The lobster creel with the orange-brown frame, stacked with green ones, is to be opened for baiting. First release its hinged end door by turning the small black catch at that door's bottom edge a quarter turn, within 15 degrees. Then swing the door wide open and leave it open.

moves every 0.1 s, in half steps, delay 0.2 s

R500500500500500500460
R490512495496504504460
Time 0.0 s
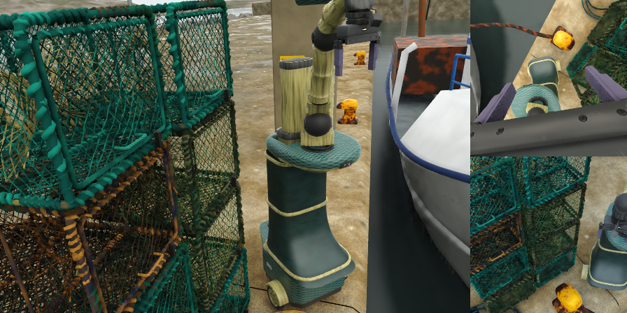C523 R582554512500600500409500457107e577534580

R477530490491510507460
R461548484485518511462
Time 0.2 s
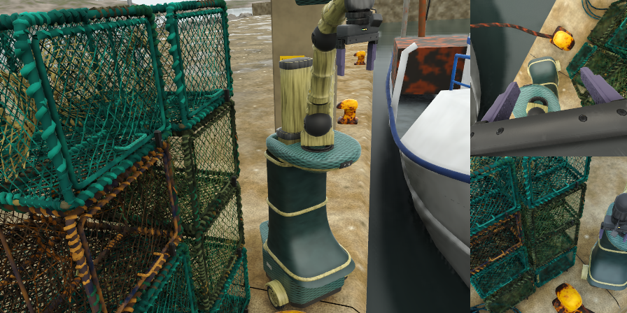C523 R582555512499600499409498458074e577533582

R450564477480522514500
R446572474478524518500
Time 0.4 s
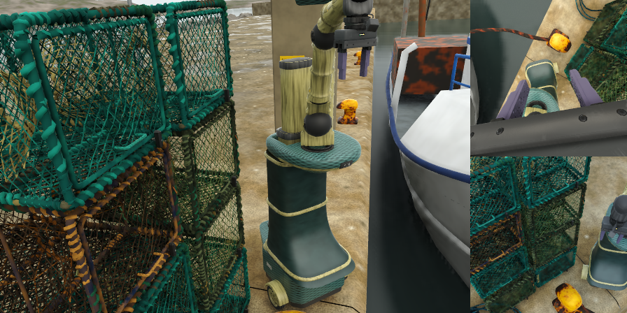C523 R578560510495600495407493465043e577532586

R444574474476526518500
R442572474476526518500
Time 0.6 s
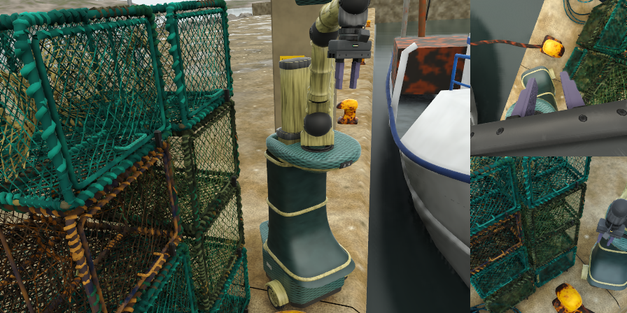C523 R572568507487598488405484474036e577530591

R440572476476526518500
R442572474476526518500
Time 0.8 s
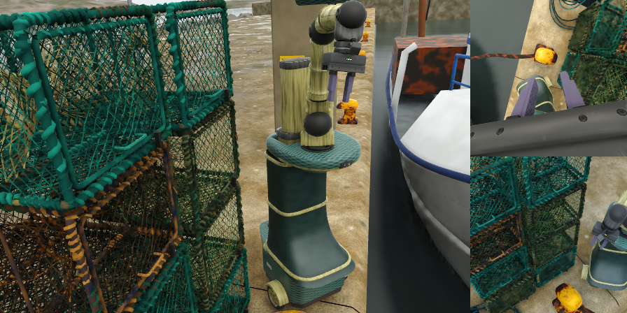C523 R565576505480596481404476485036e577529594

R444570476478526518500
R442572476478526520500
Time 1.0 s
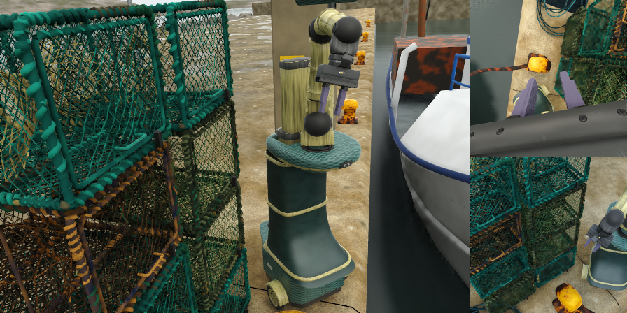C523 R558586501469591474405468500036e577529596

R442572476476526520500
R442570476476526518500
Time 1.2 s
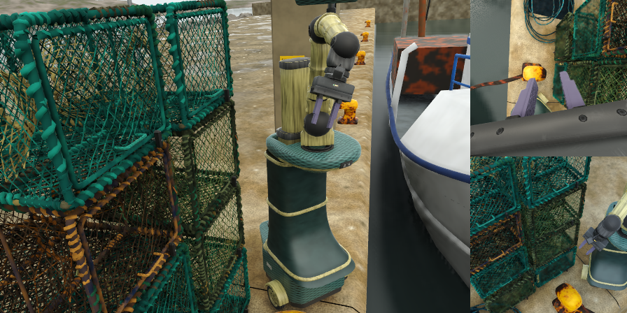C523 R553592500462588471408463508036e577529595

R442570478476526518500
R440572478478526518500
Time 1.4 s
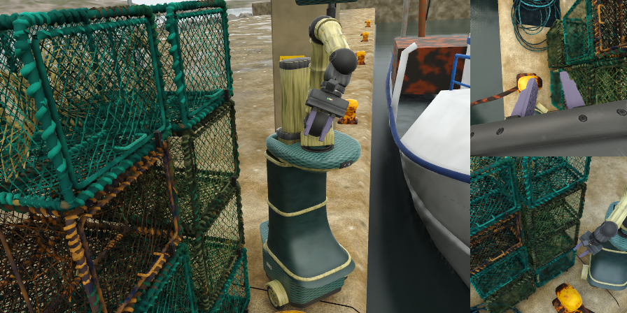C523 R547600497453582467412458521036e577530592

R442570478478526518500
R442568478476526520500
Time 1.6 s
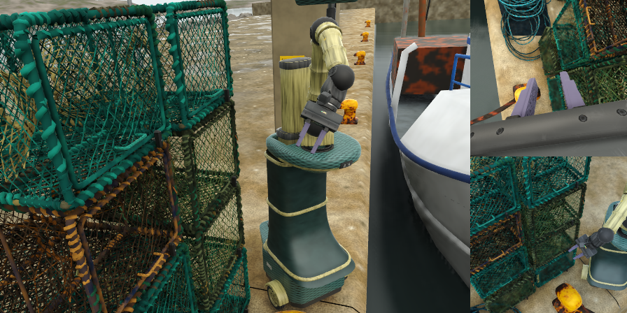C523 R540608495445576466417455533036e577531587

R442568480476526520500
R440568480478526518500
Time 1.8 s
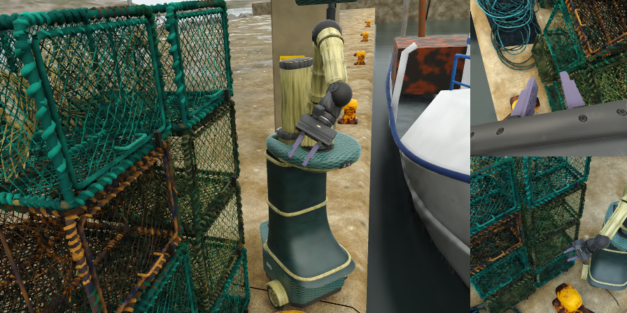C523 R532617492434567465426452547036e579534580

R440568480478524518500e511546415
R440568482476526520500e509554412
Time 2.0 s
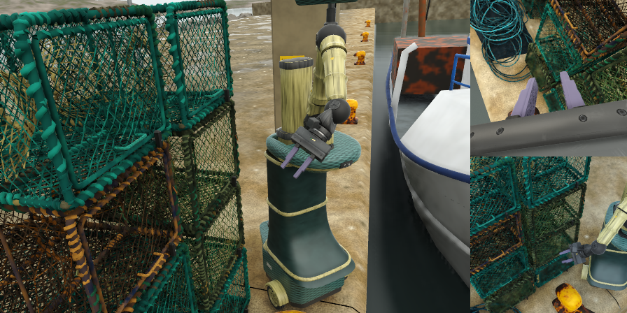C523 R527623490429562466432452555036e580538571

R441566484476526520500
R441566484476526518500
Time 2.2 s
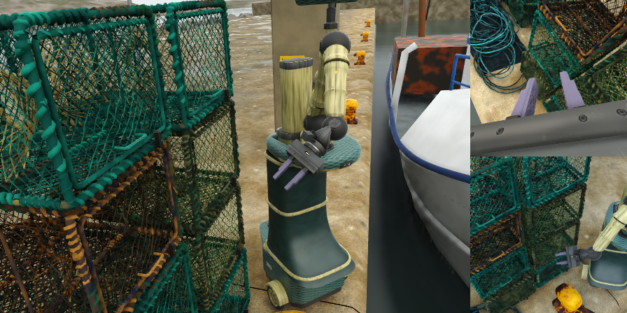C523 R521631489422554469441452565036e581544561

R439564484476526518500
R437564486476526518500
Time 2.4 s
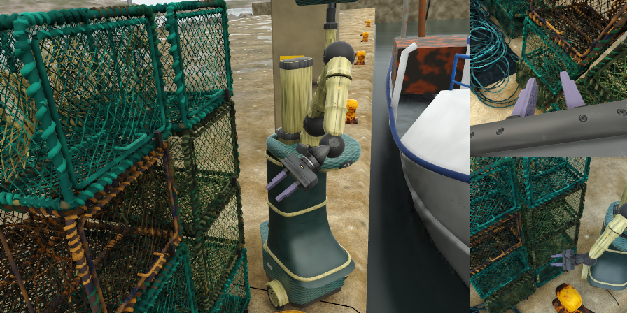C523 R514638487415546472451455575036e582552552

R439566488476524518500
R439564490478524518500
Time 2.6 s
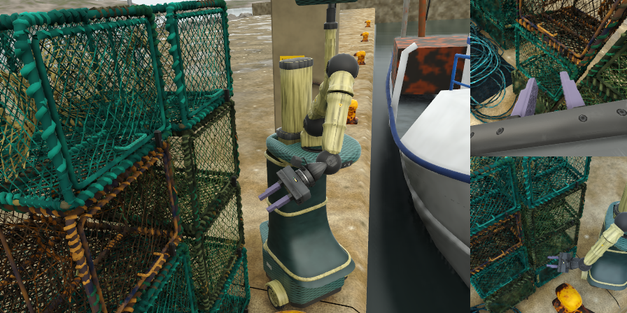C523 R507645485410537477462459583036e582561542

R437562490478526518500
R435562489476526518500
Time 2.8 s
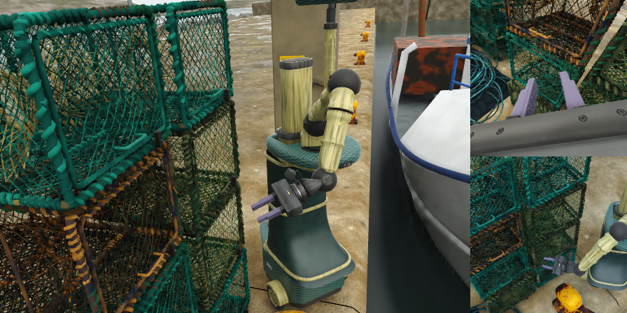C523 R501652484406529483472464589036e581572534

R433560491476524518500
R430556495478524518500e454608461
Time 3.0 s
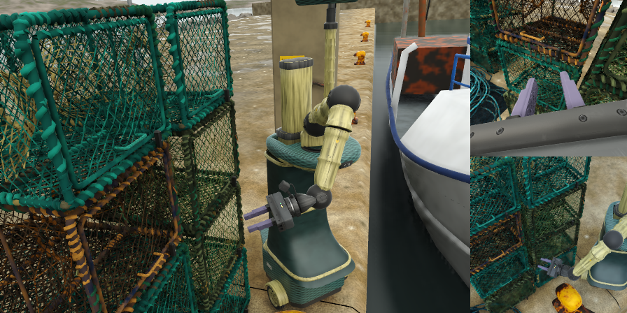C523 R493659483403522490484471594036e578584528

R428554497478524518500e445610470
R424550500478524518500
